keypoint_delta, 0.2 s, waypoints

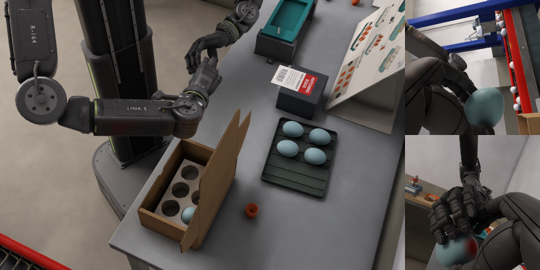R 2 815 767, 0 71 70, 50 -61 61, 48, tips 13 8 105, 20 69 105, 6 69 105, -9 34 55, -18 33 50. L 0 822 783, -12 40 -91, 93 37 4, 39, tips 13 -12 105, 17 -65 106, 4 -63 105, -10 -57 102, -23 -59 92. Base. Camera 989, 0 82 58, 100 0 0

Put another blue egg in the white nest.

R497505506504495504496504495t500504500i500495500m500495500r500500499l500500500 L500500500486494499515506500t500496500i500502500m500500501r500500500l500500500 B500500500
